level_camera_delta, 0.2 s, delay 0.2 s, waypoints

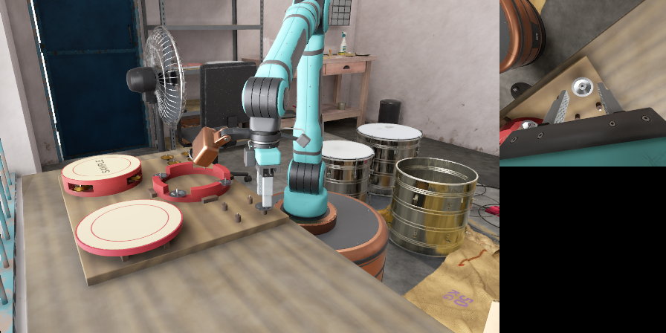R 33 358 762, 0 100 -1, 15 -1 -99, 54. Camera 424, 0 35 94, 100 0 0

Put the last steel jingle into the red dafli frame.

R500524500501500499500
